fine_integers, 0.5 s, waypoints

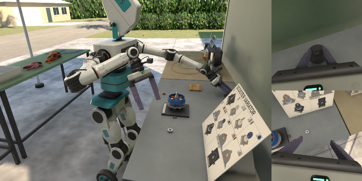R 449 -353 189, 41 -11 -91, -27 -96 0, 126. L 823 306 26, 79 0 -62, -1 -100 0, 52. Base. Camera 781 -1136 625, -43 81 -40, 89 45 -3
44917,-35314,18943,29866,-4081,6619,12569,82344,30635,2602,-28245,137,-13751,5186,0,0,0

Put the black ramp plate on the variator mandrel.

44918,-35305,18942,29871,-4078,6619,12569,82645,30588,2081,-28254,134,-13755,1186,-3,2,1
